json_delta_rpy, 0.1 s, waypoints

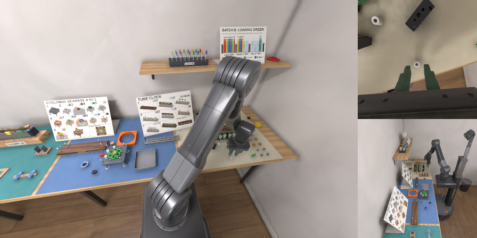R 281 -420 51, 0 0 -100, -27 -96 1, 26. Base. Head -9 41. Camera -86 -15 723, 74 -11 -66, -15 -99 0

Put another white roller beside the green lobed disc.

{"arm": {"position": {"x": 0.2, "y": -1.3, "z": -20.9}, "rotation": {"roll": 0.0, "pitch": 0.0, "yaw": 0.5}}, "base": {"forward": -0.1, "left": -0.3, "turn_left": 0.0}, "head": {"pan": 0.2, "tilt": 0.0}}
